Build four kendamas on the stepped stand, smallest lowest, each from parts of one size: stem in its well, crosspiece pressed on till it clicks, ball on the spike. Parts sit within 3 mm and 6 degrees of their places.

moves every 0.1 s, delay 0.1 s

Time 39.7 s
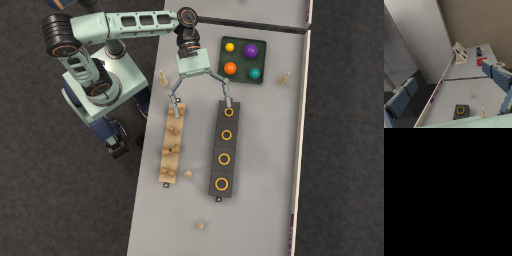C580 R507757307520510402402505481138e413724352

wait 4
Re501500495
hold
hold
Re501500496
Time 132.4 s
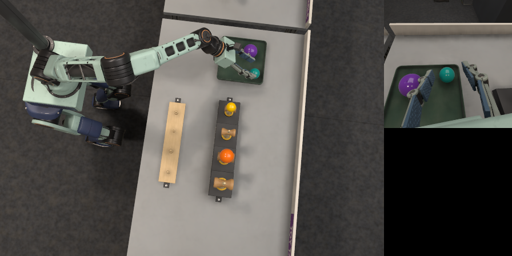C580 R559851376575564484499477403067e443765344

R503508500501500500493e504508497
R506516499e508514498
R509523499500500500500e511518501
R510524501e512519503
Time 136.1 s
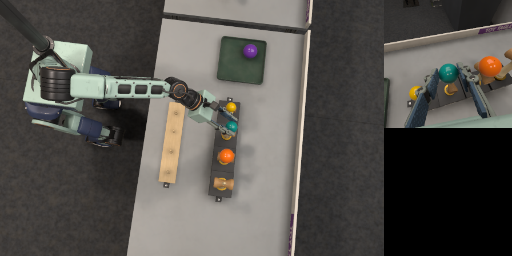C580 R533824309569565468477477405044e406741324

R500500499
hold
R500501500
R500504500
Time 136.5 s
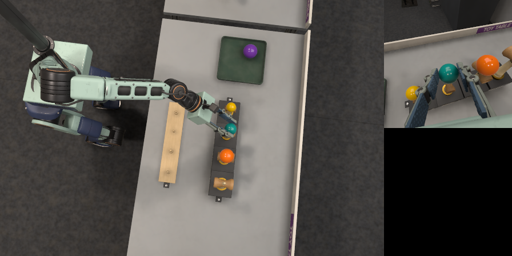C580 R533825309569565468477477405044e406741324

R500508500
R500512500499500499500
R499515500
R499516500
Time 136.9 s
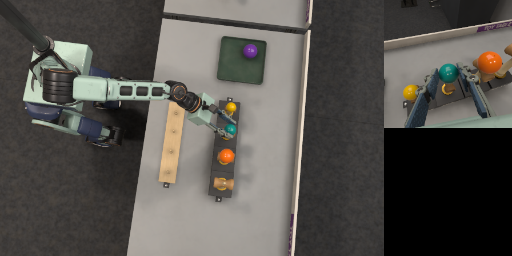C580 R533829309569564467477477406044e408742324

R500515500
R500509501
hold
hold
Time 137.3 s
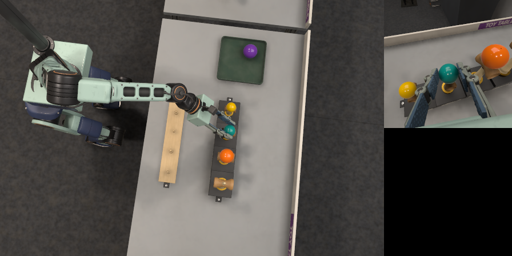C580 R533833309569564467477477406044e410744323

R500500499
hold
hold
R500500500500500500516
hold
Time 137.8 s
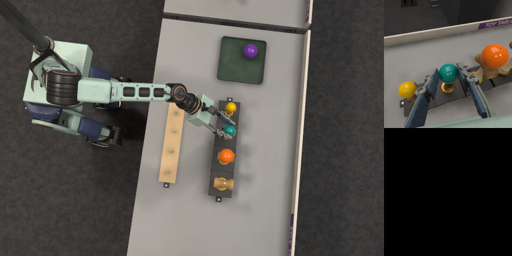C580 R533833309569564467477477406044e410744323

hold
hold
hold
hold
R494495503500500500514
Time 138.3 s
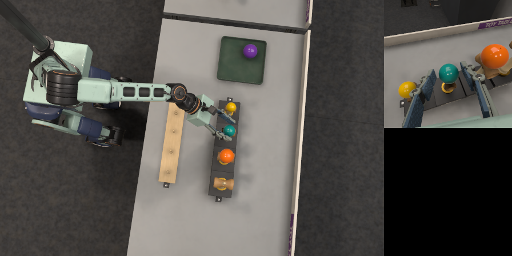C580 R533833309569564467477477406060e410744323

R487488507
R480479515
R478477524501499500500
R489485536502498500500e487487515
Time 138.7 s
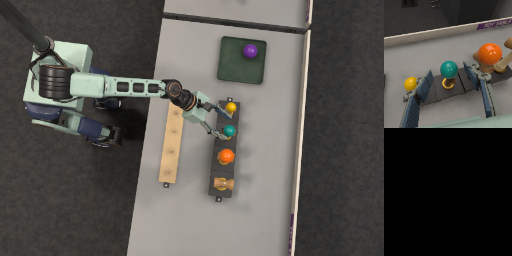C580 R526827314570564467477477405074e402736330

R504496545503496500500
R515505549503496500500
R519509550503496500500
R520509548504496500500
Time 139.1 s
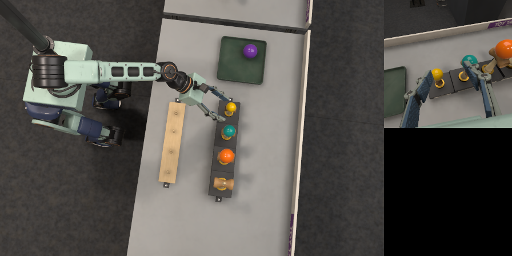C580 R528826333571565474482481404074e407737333

R520510548504495500500e525514499
R520509547503495500500e526515500
R520509548504495499500e526516504
R520510548504496499500e526516507
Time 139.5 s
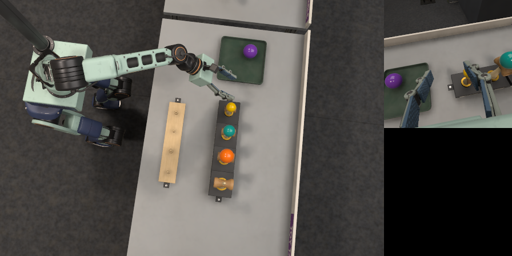C580 R539831357573566483489487401074e418744334

R519510548504496500500e527517509
R520510549503495500500e527518511
R519510548503495499500e526519513
R519513546504495499500e525520513
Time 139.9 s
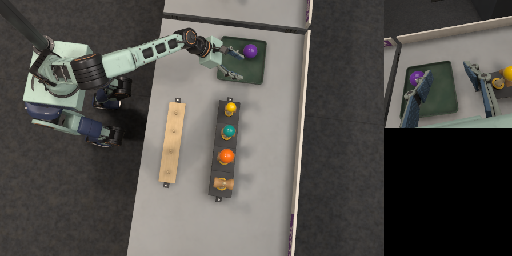C580 R546834375574567490495491401074e430752339

R518518546504495499500e525522514
R515525540504495499500e524524513
R512529533504495499500e521523510
R508526522503496499500e515519506
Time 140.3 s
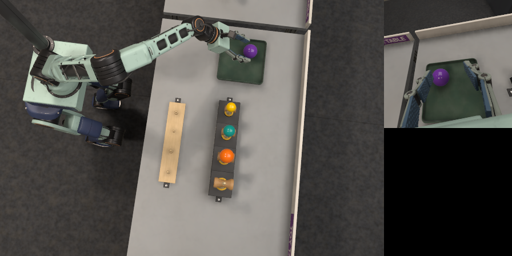C580 R554844394574567499501497400074e441762345

R504518512502498499500e509513502
R501510505
hold
hold
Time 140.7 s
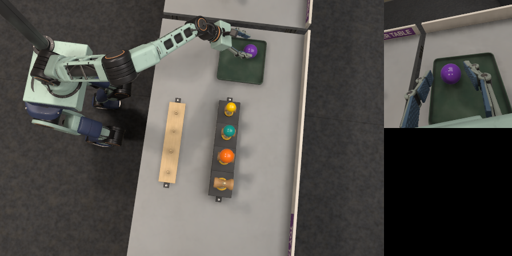C580 R555850399575566503504500400074e444766345

hold
R503508500
R506516500
R508524501
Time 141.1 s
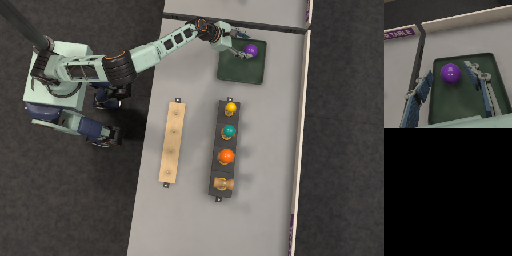C580 R556853399575566503504500400074e445768346

R510526501
R509523501
R507518499
R503509500500499499500
